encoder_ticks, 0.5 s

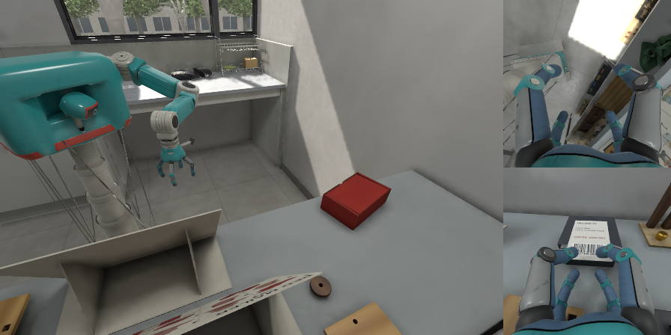R joints 57 74 -106 84 -20 -49 -80, 546 -608 79, 83 -43 -36, -55 -51 -67, 39, tips 0 -26 123, 26 0 123, 0 27 122, -26 0 123. L joints 67 29 -62 83 -109 93 99, 489 110 121, 0 1 -100, 80 60 1, 98, tips 0 57 123, 55 0 123, 0 -55 123, -55 0 123. Torso joints 499. Base. Camera 1108 -316 630, -46 69 -57, 83 55 0
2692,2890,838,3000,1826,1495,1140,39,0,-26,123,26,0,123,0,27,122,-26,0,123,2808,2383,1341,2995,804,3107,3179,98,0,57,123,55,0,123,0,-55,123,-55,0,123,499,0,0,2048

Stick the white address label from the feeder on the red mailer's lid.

2677,2848,853,2911,1796,1522,1175,21,0,-20,123,20,0,123,0,20,123,-20,0,123,2808,2383,1341,2995,804,3107,3179,84,0,51,123,48,0,123,0,-48,123,-47,0,123,499,0,0,2048
